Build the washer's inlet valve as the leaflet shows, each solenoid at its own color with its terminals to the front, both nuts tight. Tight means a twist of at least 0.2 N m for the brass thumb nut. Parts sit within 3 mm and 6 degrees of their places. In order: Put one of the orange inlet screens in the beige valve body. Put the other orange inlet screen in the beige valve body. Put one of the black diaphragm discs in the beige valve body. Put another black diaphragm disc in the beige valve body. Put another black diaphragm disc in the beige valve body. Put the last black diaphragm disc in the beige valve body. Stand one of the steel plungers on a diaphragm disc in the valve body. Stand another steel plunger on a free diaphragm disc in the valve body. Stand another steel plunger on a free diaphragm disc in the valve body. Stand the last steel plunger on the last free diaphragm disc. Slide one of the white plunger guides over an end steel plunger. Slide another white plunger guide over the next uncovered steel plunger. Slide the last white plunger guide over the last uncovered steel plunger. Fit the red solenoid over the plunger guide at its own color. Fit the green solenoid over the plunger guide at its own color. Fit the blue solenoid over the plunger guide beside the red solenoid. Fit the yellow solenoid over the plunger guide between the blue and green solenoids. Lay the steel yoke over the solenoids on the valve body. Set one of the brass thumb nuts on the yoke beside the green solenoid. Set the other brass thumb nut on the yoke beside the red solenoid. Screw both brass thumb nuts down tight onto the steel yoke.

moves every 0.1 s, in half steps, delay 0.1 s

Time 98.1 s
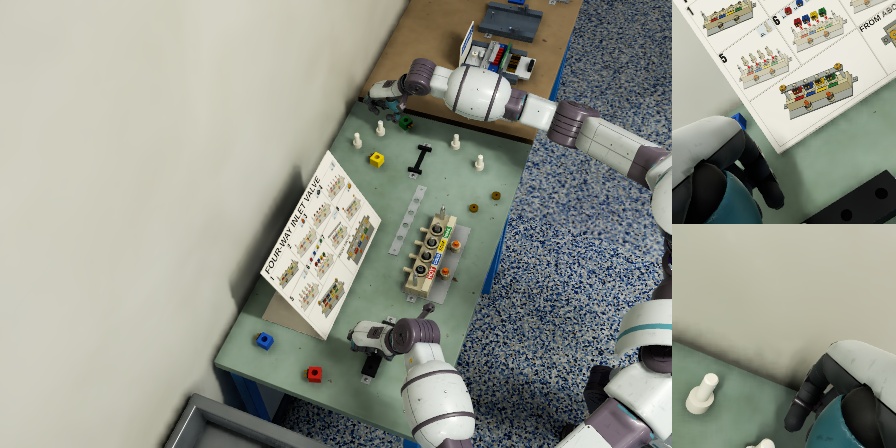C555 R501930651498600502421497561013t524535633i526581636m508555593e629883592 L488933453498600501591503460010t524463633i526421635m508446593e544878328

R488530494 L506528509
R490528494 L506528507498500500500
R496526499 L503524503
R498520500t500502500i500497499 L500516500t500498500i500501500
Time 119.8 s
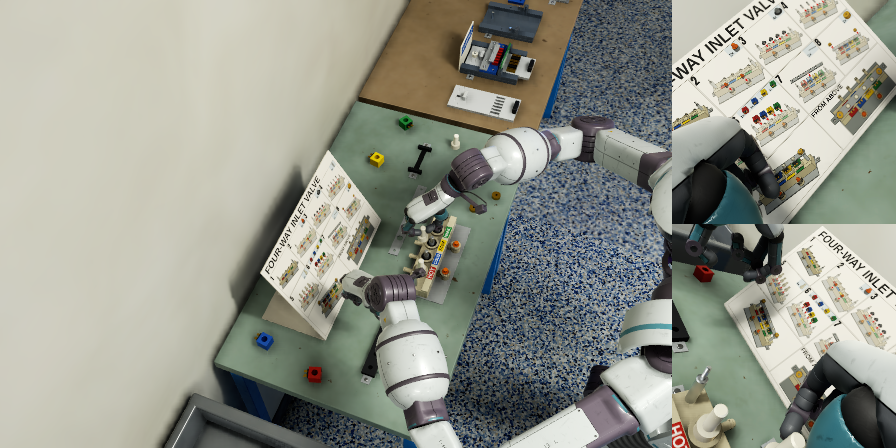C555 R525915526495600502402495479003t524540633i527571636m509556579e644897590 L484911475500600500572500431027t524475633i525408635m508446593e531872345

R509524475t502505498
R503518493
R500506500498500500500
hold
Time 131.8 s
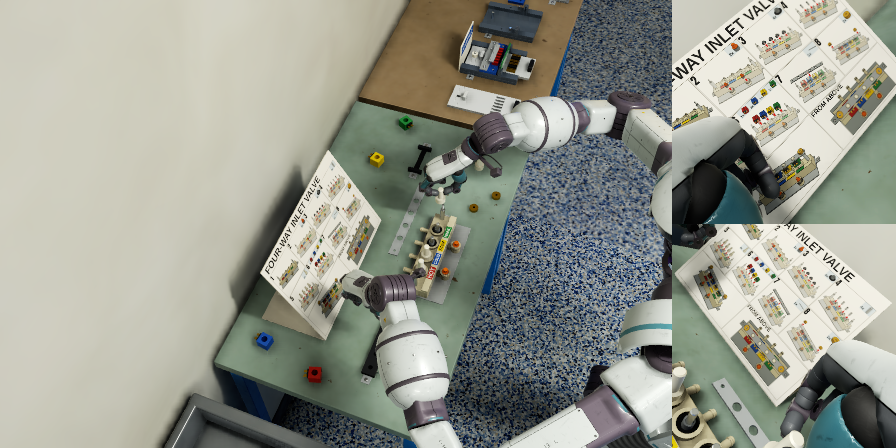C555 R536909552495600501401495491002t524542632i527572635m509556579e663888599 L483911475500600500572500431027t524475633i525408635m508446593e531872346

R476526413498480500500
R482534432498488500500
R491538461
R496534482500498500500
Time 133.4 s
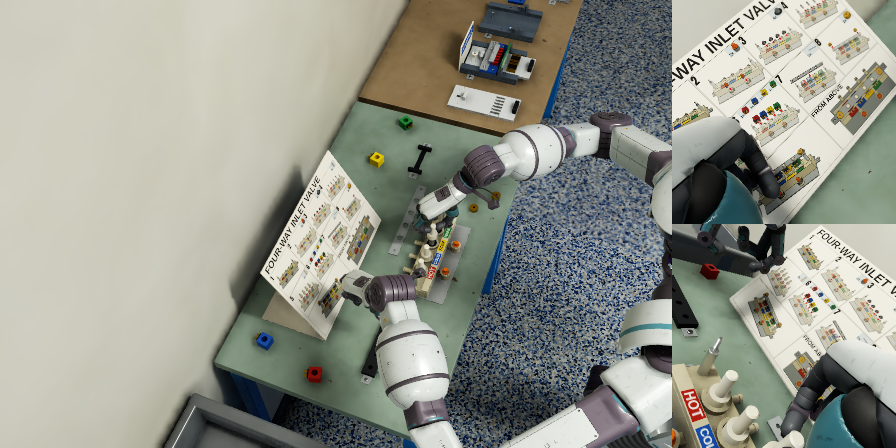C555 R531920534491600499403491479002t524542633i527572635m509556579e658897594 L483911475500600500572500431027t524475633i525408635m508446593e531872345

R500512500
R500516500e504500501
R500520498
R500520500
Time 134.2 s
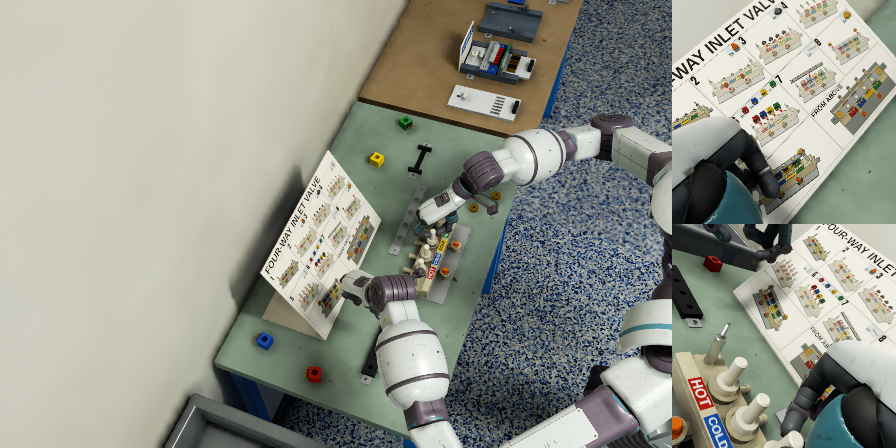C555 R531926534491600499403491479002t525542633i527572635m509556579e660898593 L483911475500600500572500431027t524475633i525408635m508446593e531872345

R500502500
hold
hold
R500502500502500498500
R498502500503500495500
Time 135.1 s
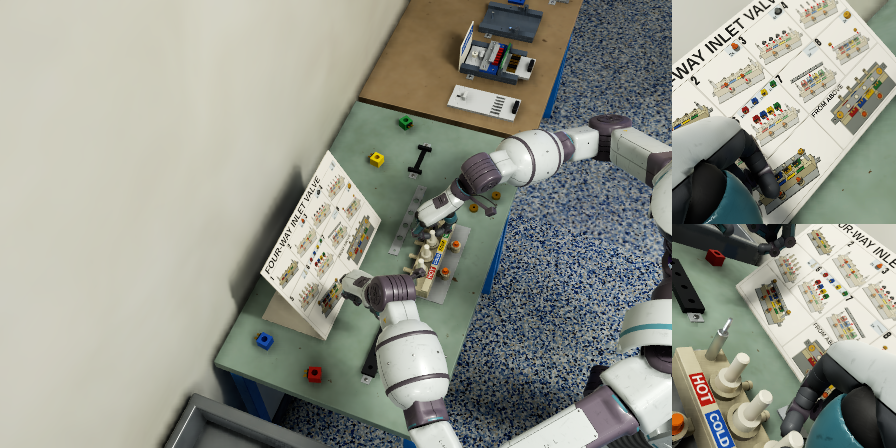C555 R531927535494600500403494478002t525542633i527572635m509556579e658899593 L483911475500600500572500431027t524475633i525408635m508446593e531872345

R500506500
R500508500
R500506500
R500504500
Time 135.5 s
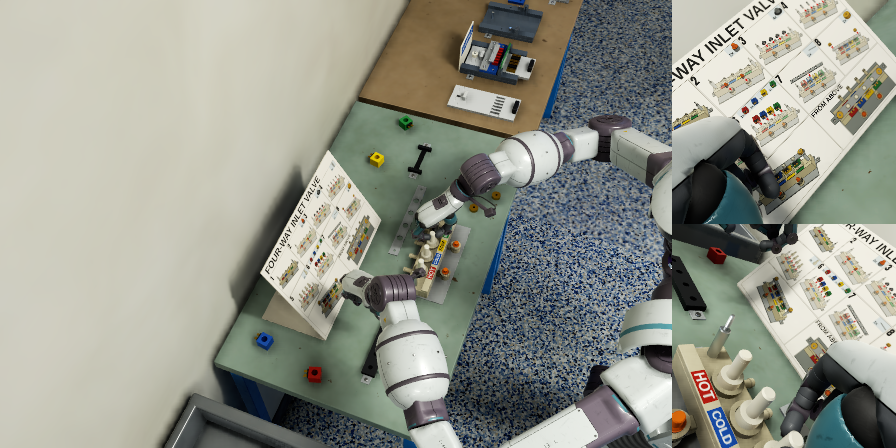C555 R531928534494600500403494478002t525542633i527572635m509556579e658899593 L483911475500600500572500431027t524475633i525408635m508446593e531872345

hold
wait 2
R500500500t500503499i500497499 L487504489500498500500
Rt500500501i500499500 L473508473500492500500
Rt500499500i500501500 L459512456503484503500
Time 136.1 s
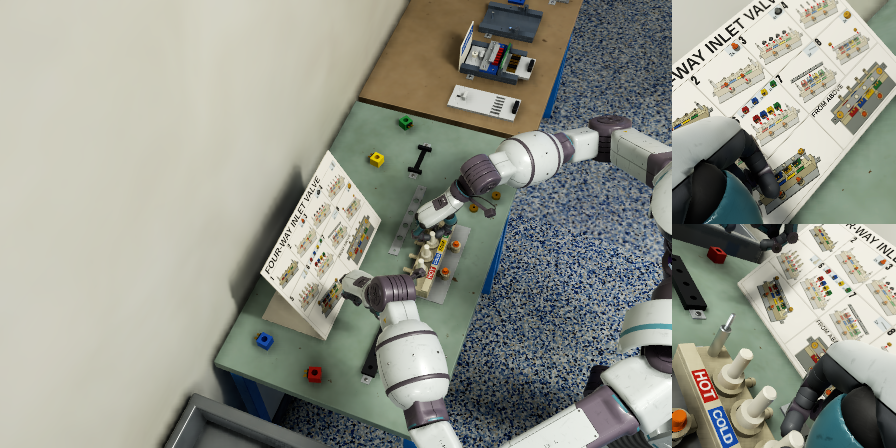C555 R531928534494600500403494478002t525541633i527572635m509556579e658899593 L482912474500600500573500432027t524475633i525408635m508446593e532872344

Rt500499500 L448514444505474505500
Rt500499499i500501499 L439520432506468507500e520500463
Rt500499500i500501500 L436522428504464509500e521500464
Rt500495500i499506500m500500501 L434526427504462509500e520504469
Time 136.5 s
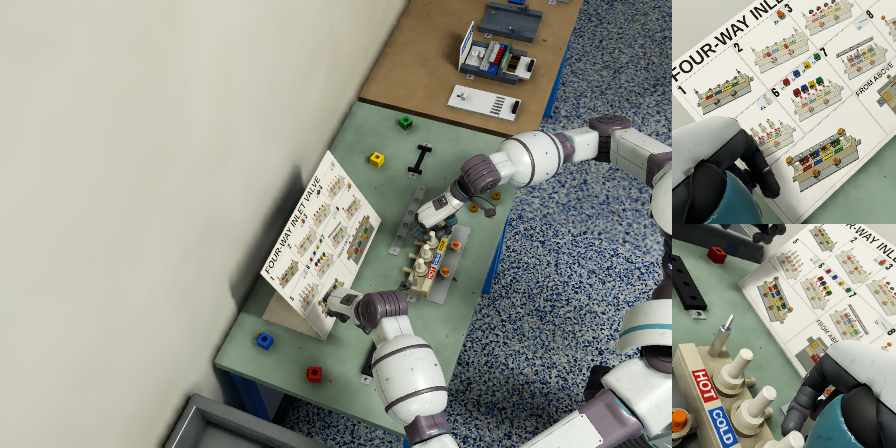C555 R531929534494600500403494478005t524540633i527574635m509556579e658899593 L470915462496600503584505447027t524475633i525408635m508446593e536872337

R500496500t500494500i499507500m500499506 L435528431505462511500e519510475
R500484500t500496500m500498509 L435534431503462512500e516514482
R500468502t500499500m500498509 L440538434503462512500e514518489
R507460505500502500500i500501500m500500507 L448546442502466510500e511520495
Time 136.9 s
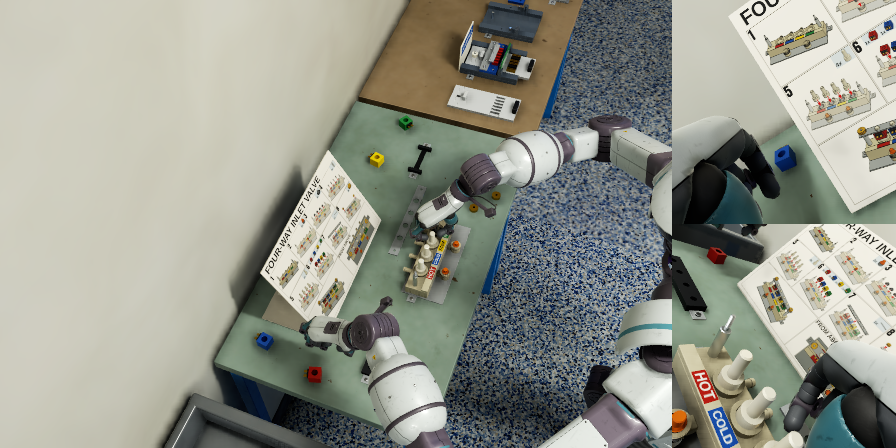C555 R531926534494600500403494478012t524535633i526581635m509554586e658898593 L456921448488599504595512472027t524475633i525408635m508446593e539875333

R516462507500506500500m500501505 L459552454500472508500
R532468515500516500500 L473546473499482506500
R549482524500524498500 L487538489
R561490531500532498500m500500501 L497520497498498502500
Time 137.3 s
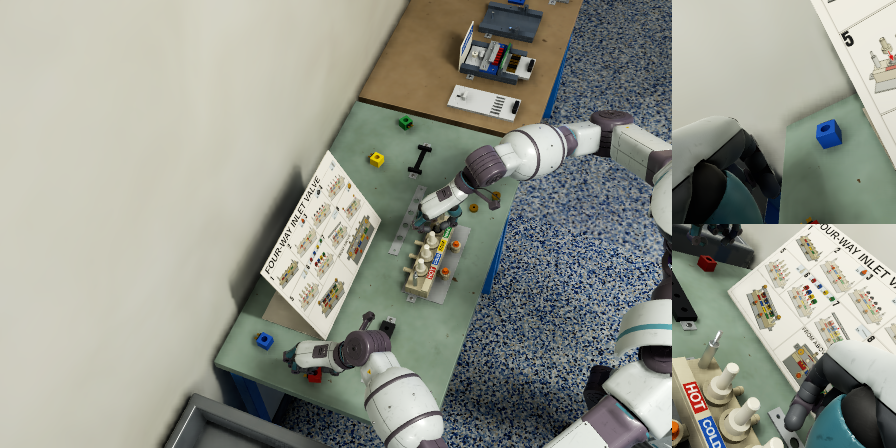C555 R536919537494600500401494486013t524535633i526581635m509554592e663895596 L448931439484599503598517489027t524475633i525408635m508446593e541879333

R567498534500536498500 L500506500
R566502538500538500500
R564504545500538498500
R555506553500538498500
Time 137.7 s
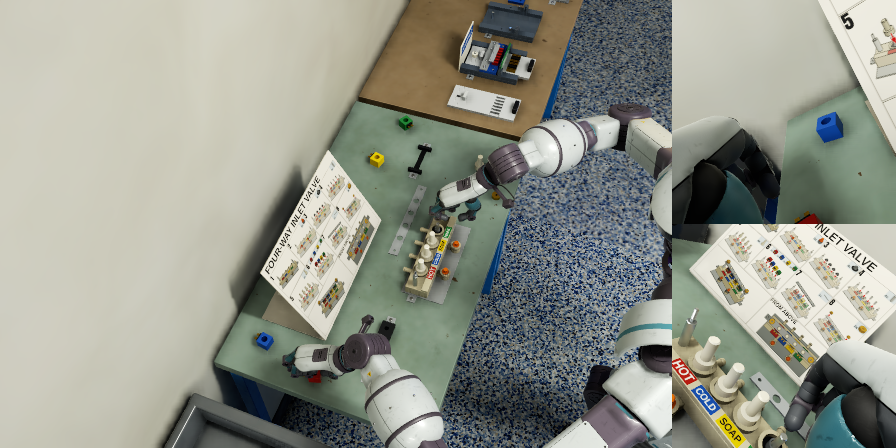C555 R549919544495600501401494512013t524535633i526581635m509554593e676892599 L448932439483598502598517489027t524475633i525408635m508446593e541879333

R548506559500538498500e555472514
R543506564500538498500
R538504567500538498500 L500500500
R535504570500538498500
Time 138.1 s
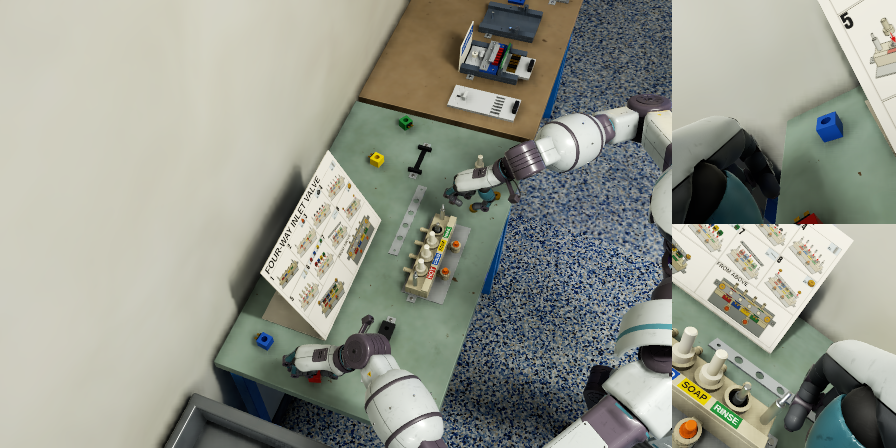C555 R559920557496600501408496538013t524535633i526581635m509554593e687886601 L448933439483598502598517489027t524475633i525408635m508446593e541879333

R532506575500536498500
R530506585502528498500
R530506596502520498500
R532506603e565426516
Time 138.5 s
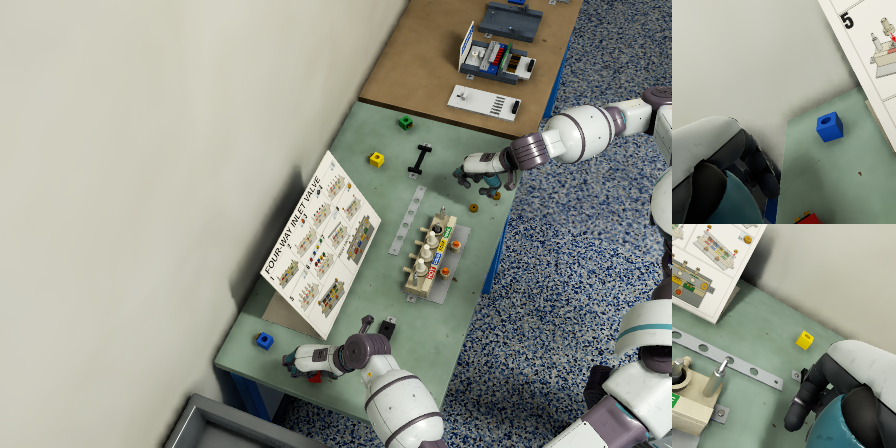C555 R566921573498600502419497558013t524535633i526581635m509554593e696879603 L448933439483598502598517489027t524475633i525408635m508446593e541879333

R531508608500504500500e565414514
R529506608e558412511
R528508604
R525514593
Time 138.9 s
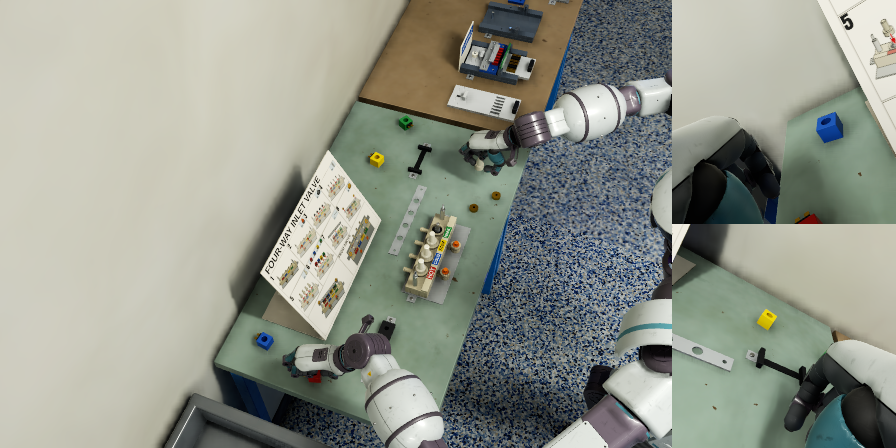C555 R572922595498600502421497561013t524535633i526581635m509554593e708862605 L448932439483598502598517489027t524475633i525408635m508446593e541879333

R520516579
R514522554
R509524531
R503516514
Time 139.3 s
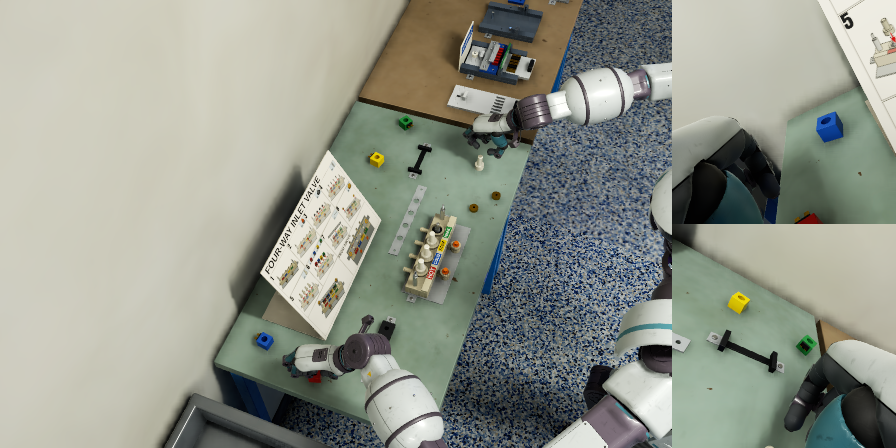C555 R576926610498600501421497561013t524535633i526581635m509554593e712855605 L448933439483598502598517489027t524475633i525408635m508446593e541879333

hold
R500500500
hold
hold
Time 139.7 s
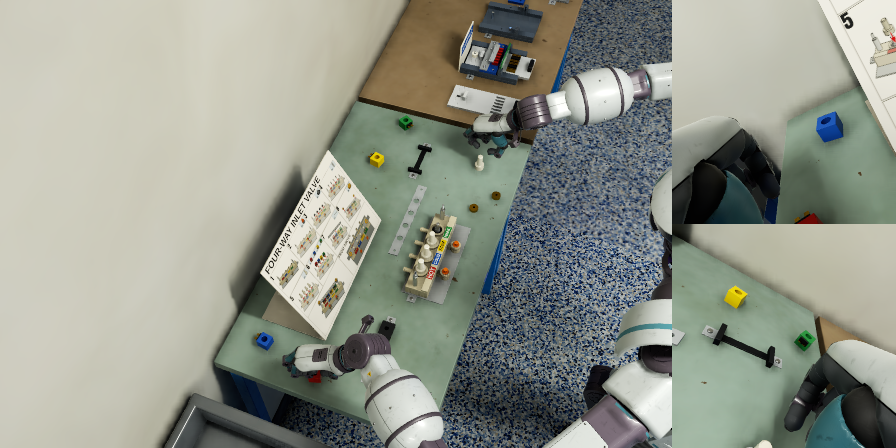C555 R576928611498600502421497561013t524535633i526581635m509554593e713855605 L448933439483598502598517489027t524475633i525408635m508446593e541879333

R498506498 L500504502
R495514497 L501510506
R492522494 L502518508500498500500
R490526494 L502520510
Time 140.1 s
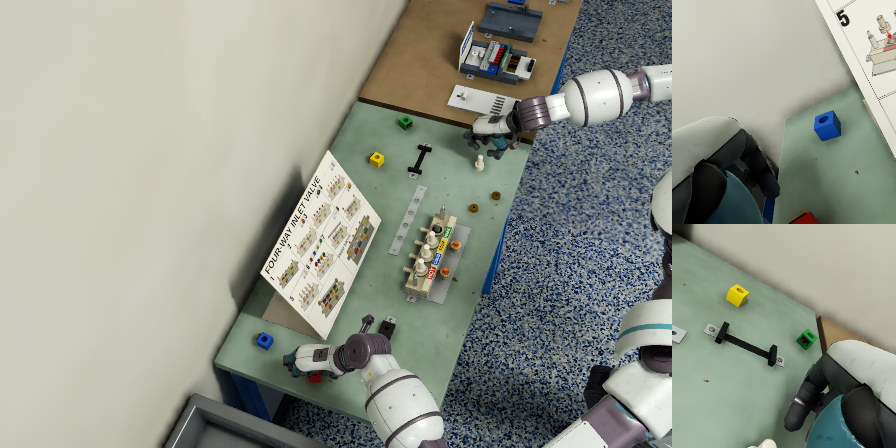C555 R576930610498600502421497561013t524535633i526581635m509554593e712858605 L448934440483598502598517489027t524475633i525408635m508446593e541880334

R490530494 L502522508500498500500
R493530495 L501520506502498500500
R495524497 L501518504
R500518498t500501500i500499500 L502514502t500498500i500502500
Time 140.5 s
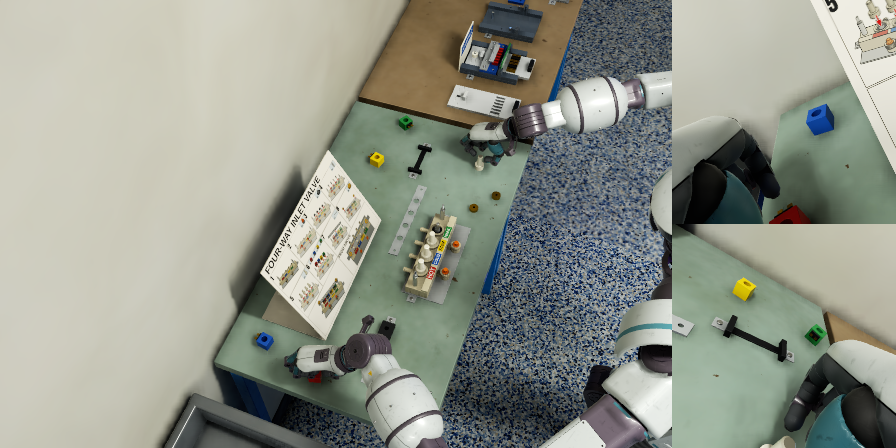C555 R574936609498600502421497561013t524535633i526581635m509554593e710863604 L448939441483599502598517491027t524475633i525408635m508446593e541883336

R500512500t500505500i500496500 L502510500t500495500i500505500
R500510500 L500506500i500505500
Ri500496500 Lt500496500i501505500
Ri501496500 Li501505500
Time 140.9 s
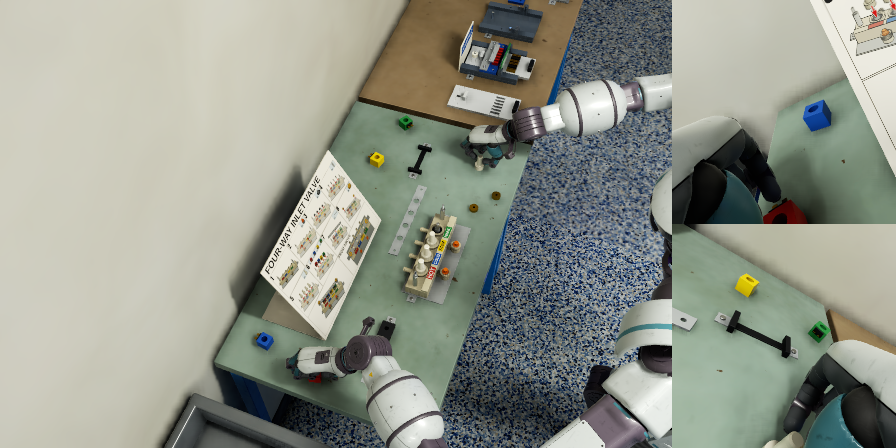C555 R574938609498600502421497561006t524539633i526577635m509554593e710864604 L449940441483599502598517491020t524470633i525414635m508446593e541883336

Ri501496500 Lt500498500i501505500
Rt500502500i501496500 Lt500498500i500505500
Rt500503500i500496500 Lt500501500i500501500
Rt500499500i499500500 Lt500499499i500502499m500500499
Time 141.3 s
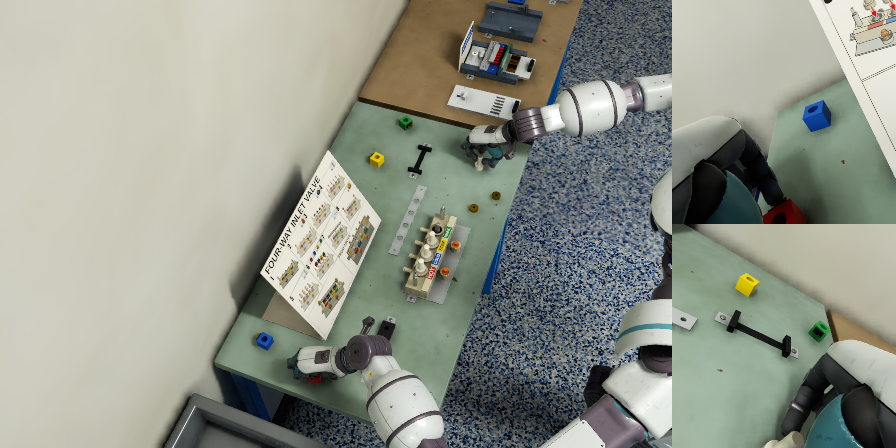C555 R574938609498600502421497561003t524541633i527573635m509554593e710864604 L449940441483598502598517491017t524470634i526418636m508446593e541883336

Rt500501499i500499499m500500499 L500502500t501496498i501503498m500501496
Rt500504498i500497498m500499496 Li501504498
Ri501496498 Lt500494498i501506498m500500496
Rm500500496 Lm500500496
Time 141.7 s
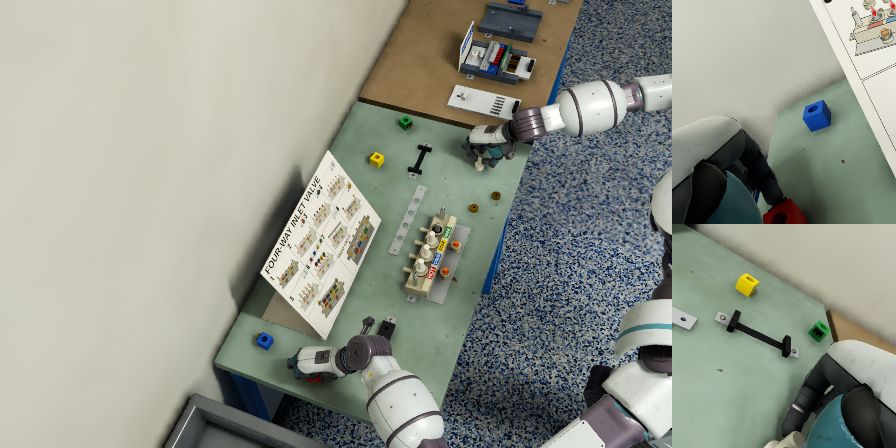C555 R574938609498600502421497561001t524541633i527573635m509554590e710864604 L449940441483598502598517491016t525469633i526417635m508446588e541883336

R500498500t501505498i501495498m500500496 Lm500500496
R500482500m500500496 Lm500500496
R500462498m500500496
R497442495500498500500m500500496 Lm500500496
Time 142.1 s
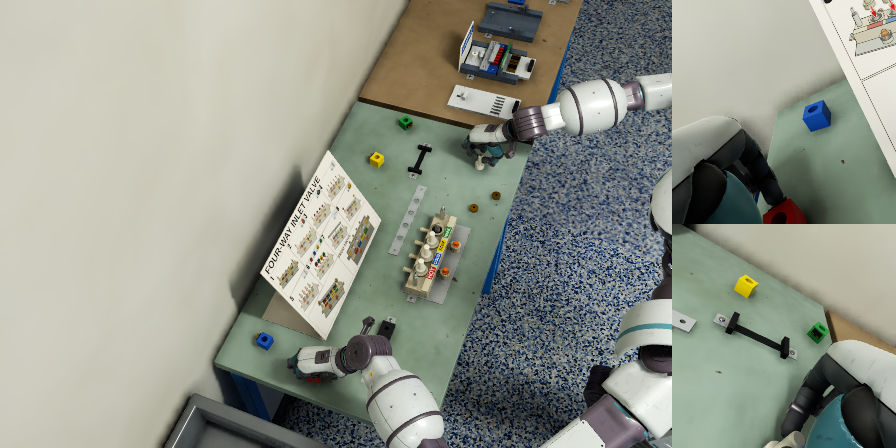C555 R574934609498600502421497561001t524542633i527572635m509554585e710862604 L449940442483598502598517491016t524468634i526417635m508446584e541883336

R493434487500494498500m500500496
R480432468500484500500m500500496 Lm500499497
R467438444500476500500
R456448424502468500500m500501498
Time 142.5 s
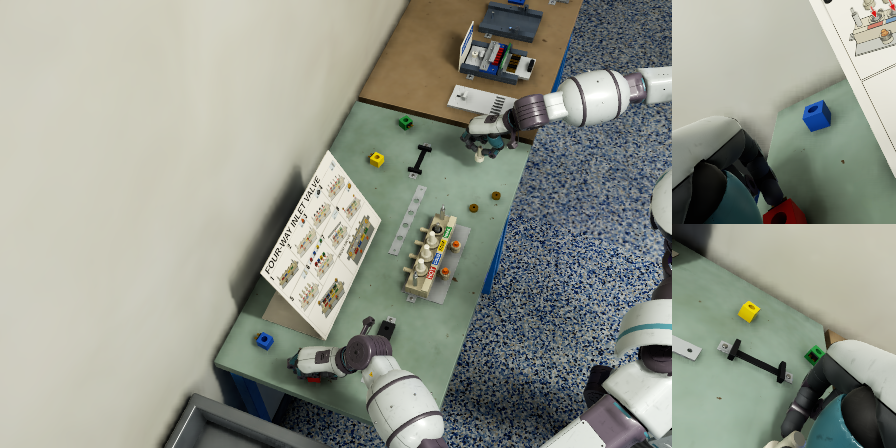C555 R570921603497600502415497553001t524542633i527572635m509554580e709861605 L449940441483598502598517491017t524468634i526417635m508445580e541883336

R447458414502462500500 Lm500499499
R444468406500460500500e445550500
R443474402500460502500
R442478400500460502500
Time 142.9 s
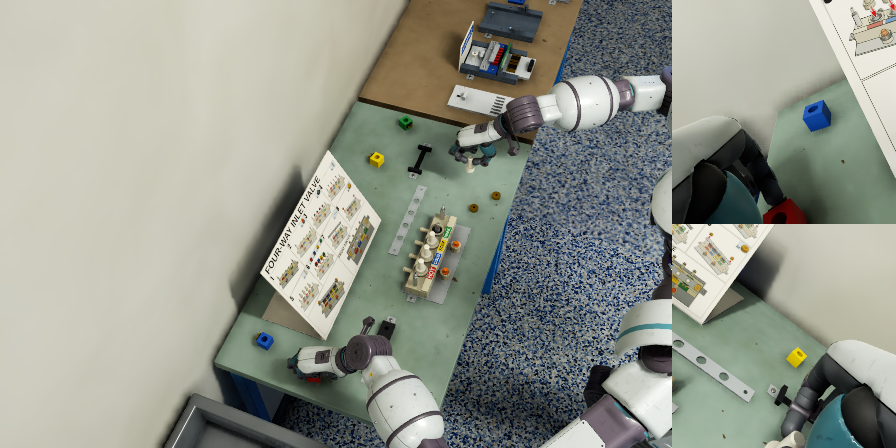C555 R559913584496600503404496527002t524542633i527572635m509555579e697871605 L449940441483598502598517491017t524468634i526417635m508444579e541883336

R442480400500460502500
R441482403498460500500
R441484405498462500500
R443486404500462502500
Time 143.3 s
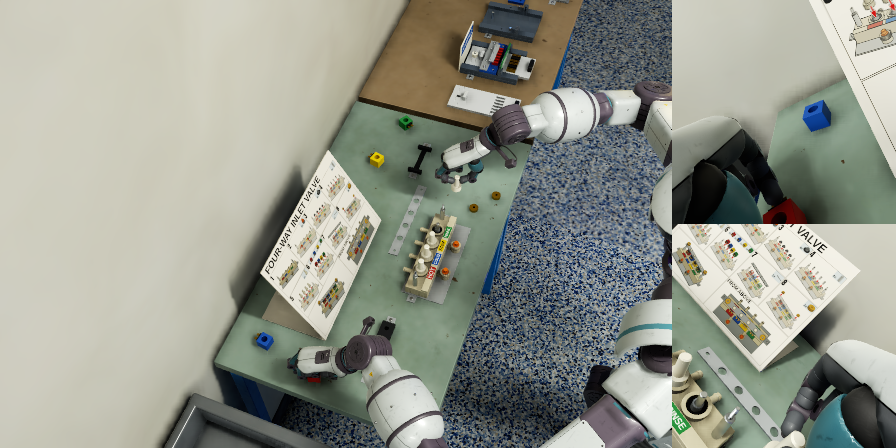C555 R547909564495600502400495499002t524542633i527572635m509555579e680882603 L449940441483598502598517491017t524468634i526417635m508444579e541883336

R446488408500464502500
R453498422500474502500
R463508439498484500500
R479526464
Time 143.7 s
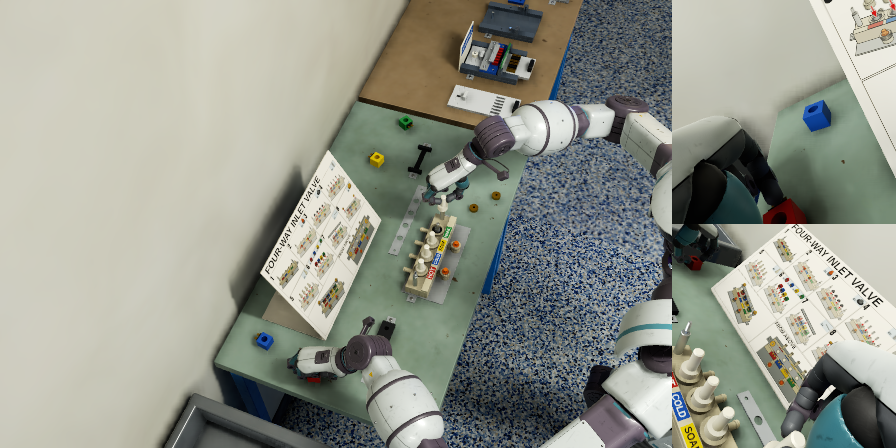C555 R537909547494600501402495479002t524542633i527572635m509555579e664889599 L449940441483598502598517491017t524468634i526417635m508444579e541883336

R490538484
R499544496
R500538500e514506499
R500522500e511500502
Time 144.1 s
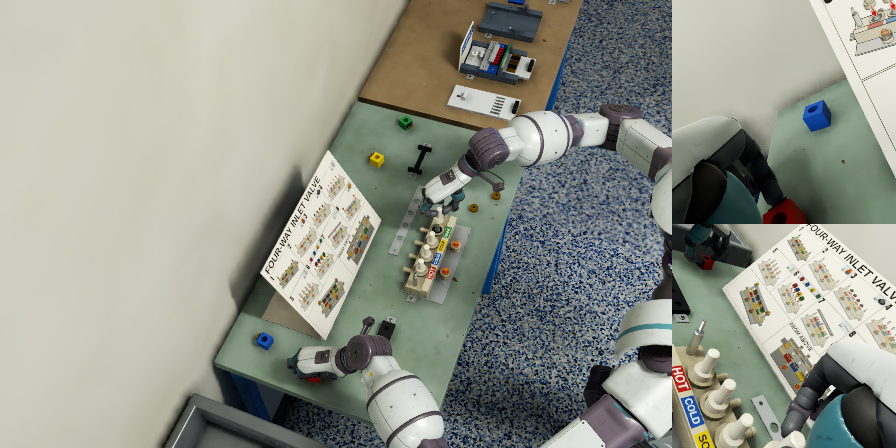C555 R536917545494600500402494479002t524542633i527572635m509555579e664893597 L449940441483598502598517491017t524468634i526417635m508444579e541883336

R500508500
hold
hold
R499502504500498502500
R497506507
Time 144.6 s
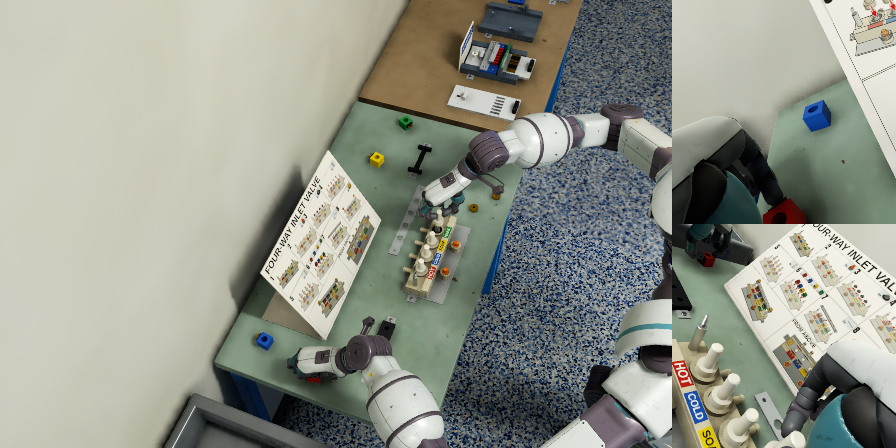C555 R536918545494600500402494479002t524542633i527572635m509555579e665893597 L449940441483598502598517491017t524468634i526417635m508444579e541883336

R499508506
R500508502
R500508500
R500508498
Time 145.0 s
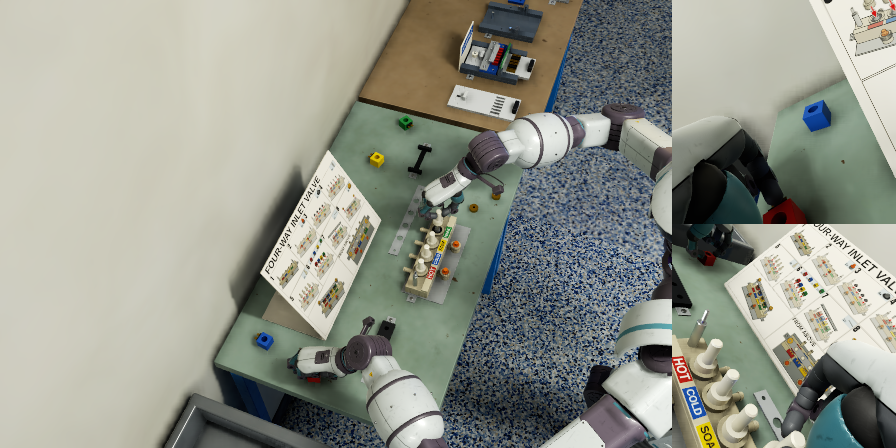C555 R536919546493600500403493478002t524542633i527572635m509555579e666893597 L449940441483598502598517491017t524468634i526417635m508444579e541883336

R500508500
R500508500
R500512500
R500516500
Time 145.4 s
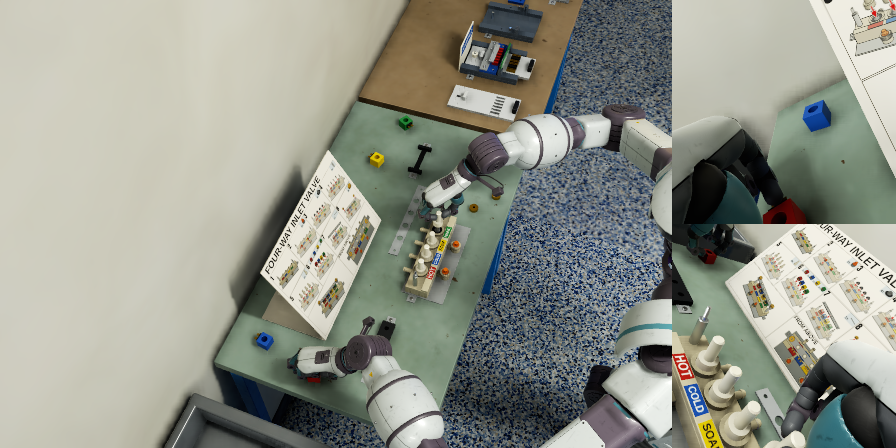C555 R536921546493600500403493478002t524542633i527572635m509555579e666894597 L449940441483598502598517491017t524468634i526417635m508444579e541883336

R500520500
R500520500
R500516498
R500512500
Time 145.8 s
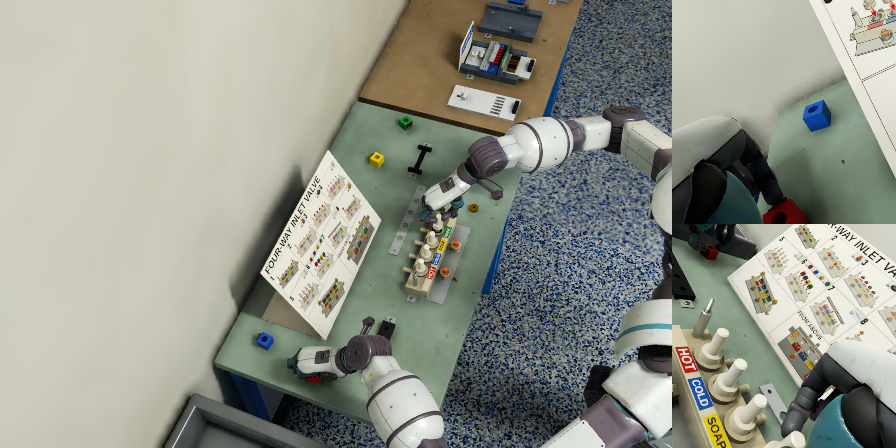C555 R536925546493600500403494478002t524542633i527572635m509555579e667895596 L449940441483598502598517491017t524468634i526417635m508444579e541883336

R500508500
R500506500
hold
hold
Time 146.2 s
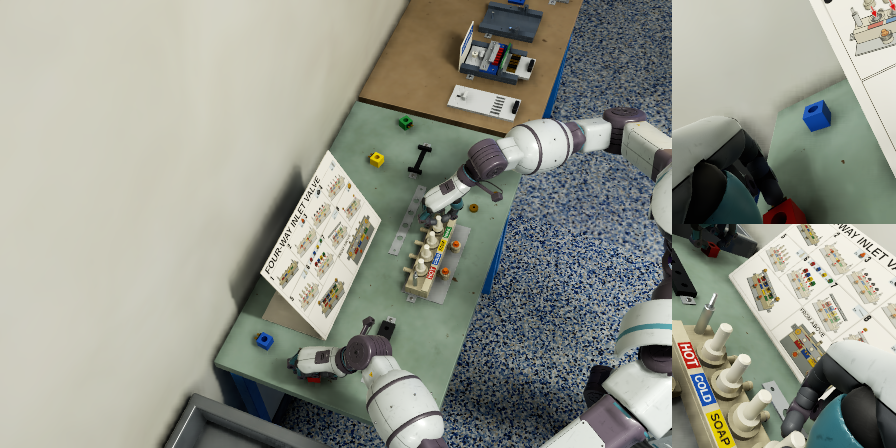C555 R536926545493600500403493478002t524542633i527572635m509555579e668895596 L449940441483598502598517491017t524468634i526417635m508444579e541883336

hold
R498502500
hold
R498504498
hold
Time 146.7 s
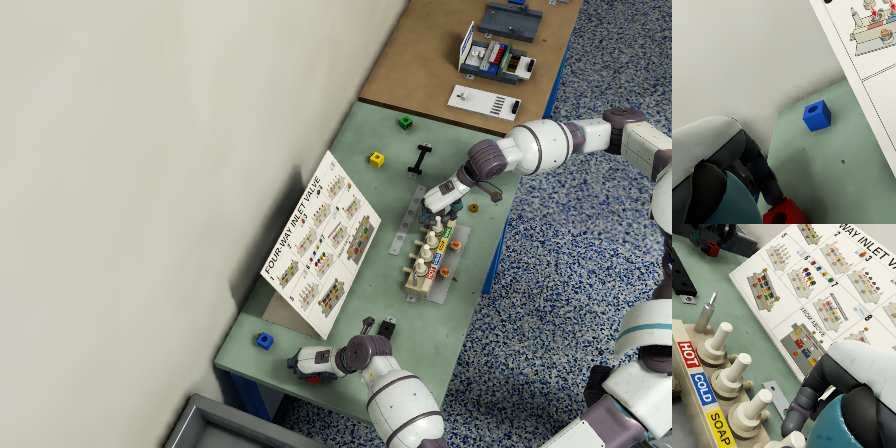C555 R536927545493600500403493478002t524542633i527572635m509555579e667896596 L449940441483598502598517491017t524468634i526417635m508444579e541883336

R500506500
R500506500
R500508500
R498508500
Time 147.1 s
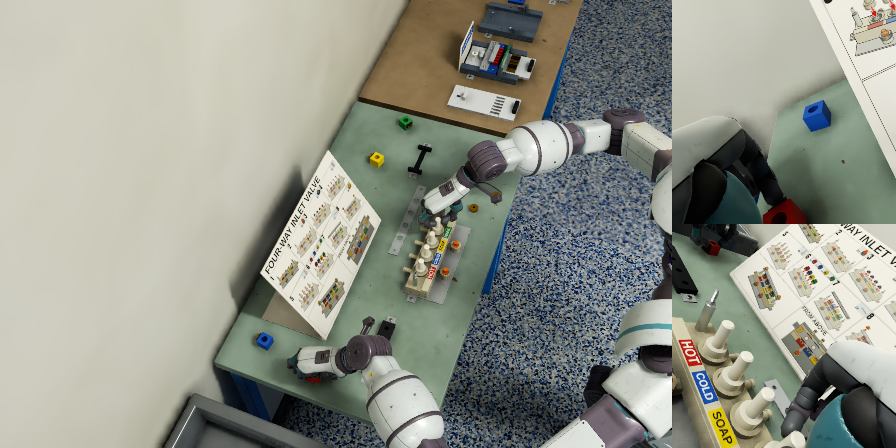C555 R536928545493600500403493478002t524542633i527572635m509555579e668896596 L449940441483598502598517491017t524468634i526417635m508444579e541883336

hold
R500504500
hold
hold
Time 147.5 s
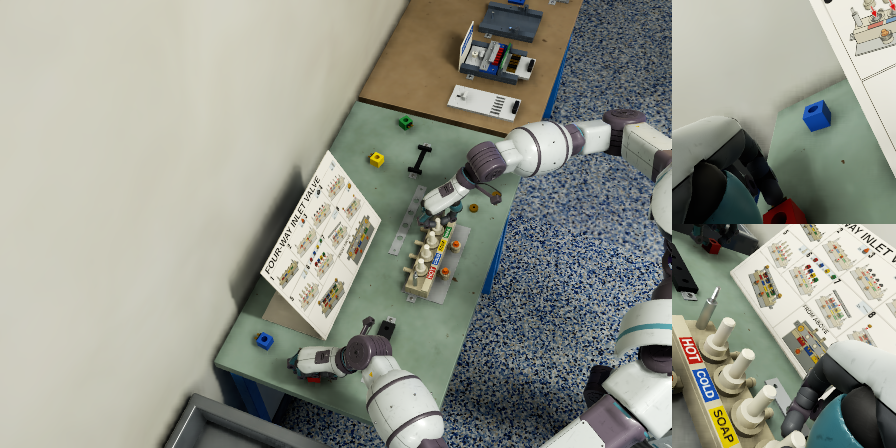C555 R536929545493600500403493478001t524542632i527572635m509555579e668896596 L449940441483598502598517491017t524468634i526417635m508444579e541883336

hold
R498500500t500502499i500497499 L502484502500506500500
R500498500t500500501i500499500 L505466505500514500500e497476486
R500498500t500499500i500501500 L509454510500532500500e500462473
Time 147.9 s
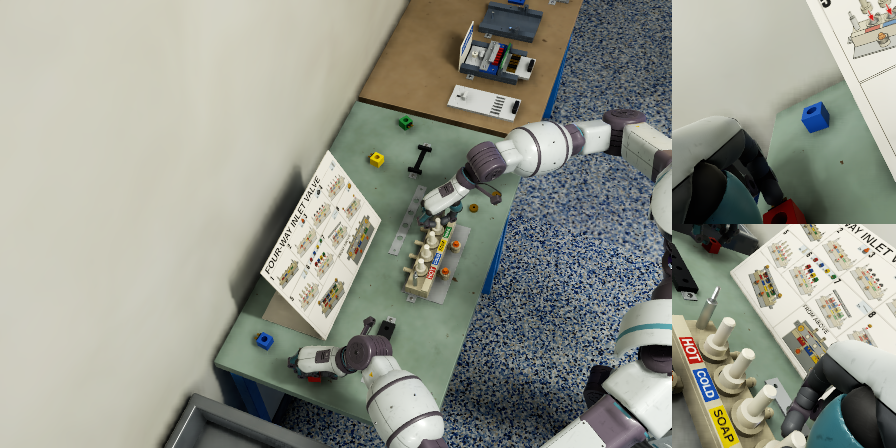C555 R536929545493600500403493478002t524541633i527572635m509555579e668896596 L449937442483598503598517486017t524468633i526417635m508444579e541881334

L516458517500550500500e506456464
Rt500499499i500501499 L522464517500566498500
Rt500499500i500502500 L525470521500572498500
Rt500494501i499506500m500500501 L523474521502570500500
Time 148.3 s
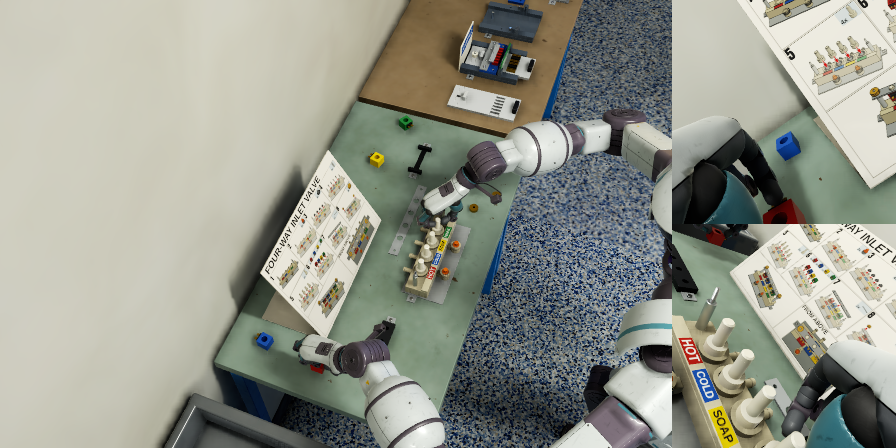C555 R536928545493600500403493478004t524540632i527574635m509555579e668896596 L454929446485599508583517447017t524468633i526417635m508444579e542872328

Rt500494500i499507500m500499507 L521480522502566500500e493454487
R500492500t500497500i499505500m500498509 L521482522502564498500
R500480500m500499509 L519482522502562498500
R500470502t500498500i500503500m500501507 L522486524502562498500
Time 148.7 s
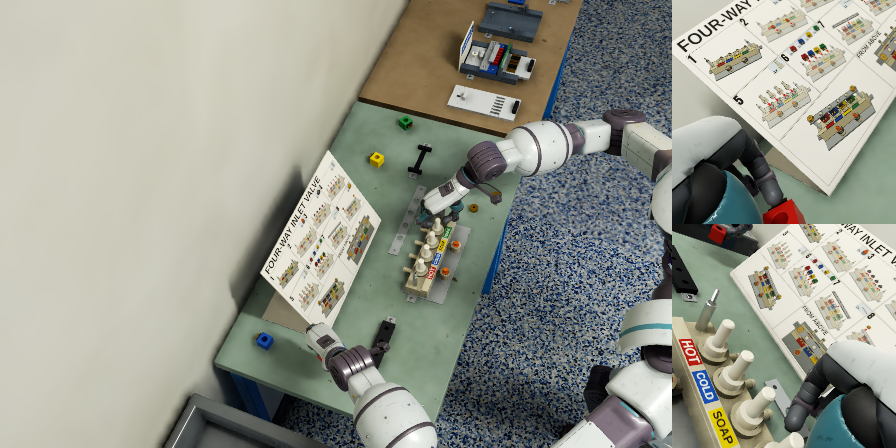C555 R536927545493600500403493478011t524535633i526581635m509553588e667896596 L459925451490599514551517416017t524468633i526417635m508444579e540865327

R500462508500502500500t500494500i499506500 L522486526502564498500
R498454517500504500500t500491500i499509500 L525484527502566498500
R495456540500510498500t500492500i499508500m500500501 L528484531501572496500
R492464565499516496500 L530486530501574496500
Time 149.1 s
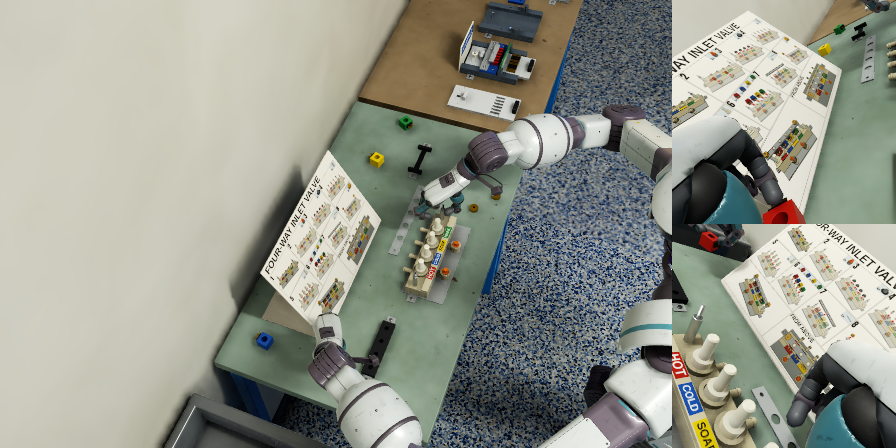C555 R535918549493600501402494481025t524527633i525589635m509554592e666892598 L464922456498599517508517402017t524468633i526417635m508444579e536868335

R488480591499524494500 L530488534502576498500e459514581
R487492604501532494500 L528488535500576498500e457506590
R486502610501536494500 L529488536500576498500e455502601
R486508610501536494500 L530490534497576497500e457498608
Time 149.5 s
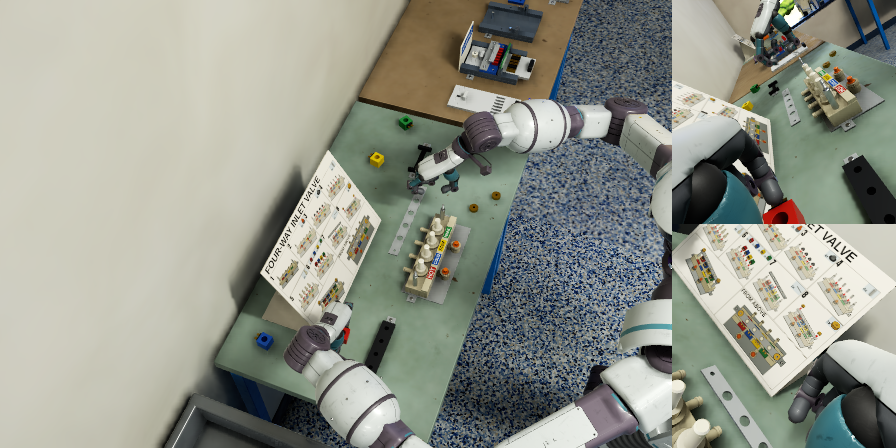C555 R533916569498600501400498502027t524525633i525591635m509554592e667889600 L470919462507598516456518412017t524468633i526417635m508444579e528871352

R486512610499536494500 L530488534498576498500e460492612
R486514610499536494500 L531488536498576498500e465488615
R486516610501534494500 L533490536498576498500e470486618
R488518609500534492500 L533490536498578498500e473482617
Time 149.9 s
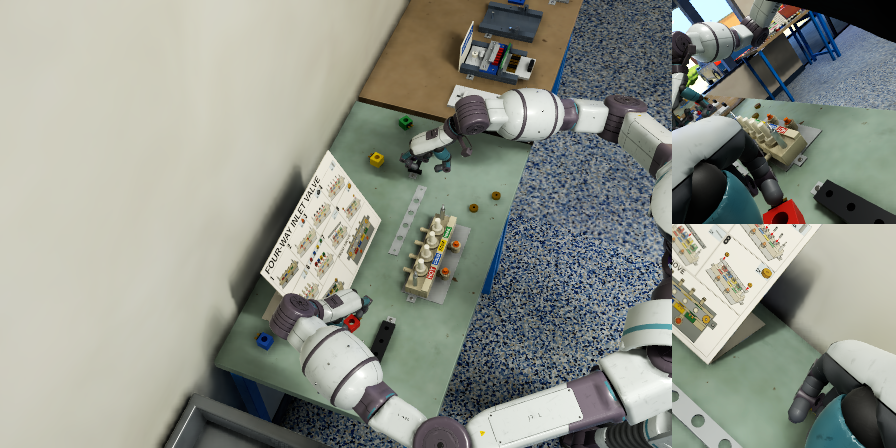C555 R530918592503600499404504527027t524525633i525591635m509554592e665887600 L477917469514598511417518446017t524468633i526417635m508444579e521869374

R488518609499536494500 L533490536498578498500e479478614
R486518610499536494500 L533490538496576499500e481460607
R487516606499534494500 L533488536496572501500e483440596
R488514599499532496500 L530486534498570500500e487422587
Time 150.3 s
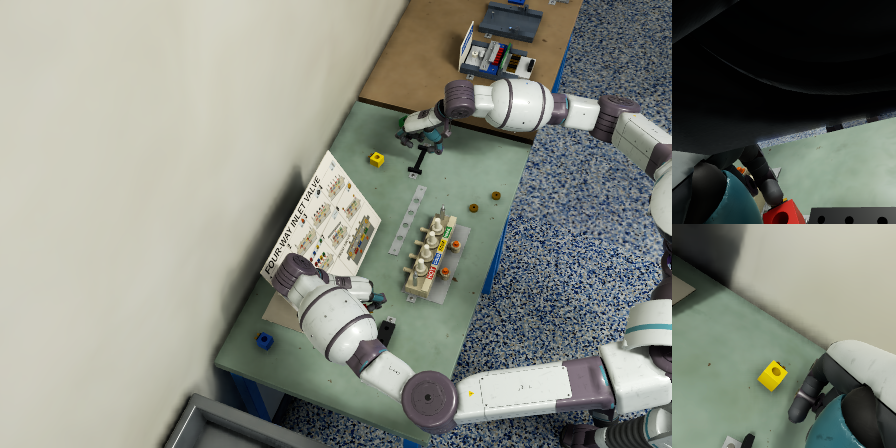C555 R528922615508600495414510550027t524525633i525591635m509554592e659887600 L483915475517599502402517496017t524468633i526417635m508444579e518861394

R489518597499532496500 L536488539498568500500e489410585
R487520604499534494500 L548484548498566500500e492402588
R486520610497534495500 L561480562498550500500e499406578
R486518610497534497500 L572474574498524500500e504430563
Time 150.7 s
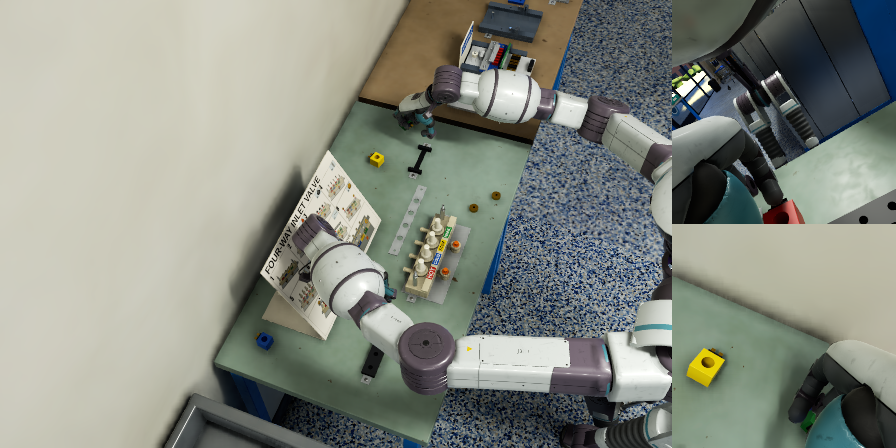C555 R525926636510599489428515568027t524525633i525591635m509554592e649885598 L493912484516599494409517538017t524468633i526417635m508444579e516842410

R490522601499530496500 L580476578e507464548
R489526587500522498500 L584478579e508486543
R490526562502512500500 L582484580e508494545
R494528538 L582492580e511502549
